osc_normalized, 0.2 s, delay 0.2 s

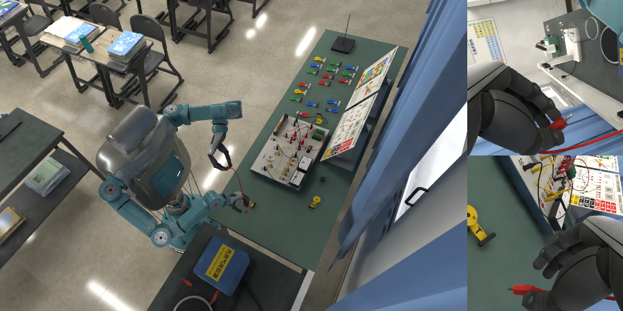R 519 67 173, 44 -9 -89, 18 98 -1, 28, tips 15 25 124, 24 68 126, 6 68 126. L 490 66 581, 77 -28 -57, 35 94 0, 8, tips 15 -34 125, 24 -57 126, 6 -58 126. Base. Camera 931 -374 1607, -36 41 -84, 85 51 -12

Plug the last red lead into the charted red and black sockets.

[0.001, 0.000, -0.003, 0.000, 0.000, 0.000, 0.42, 0.000, 0.000, 0.000, 0.000, 0.000, 0.000, 0.000, 0.000, 0.000, 0.000, 0.000, 0.000, 0.000, 0.000, 0.000, 1.00, 0.000, 0.000, 0.000, 0.000, 0.000, 0.000, 0.000, 0.000, 0.000, 0.000, 0.000, 0.000]
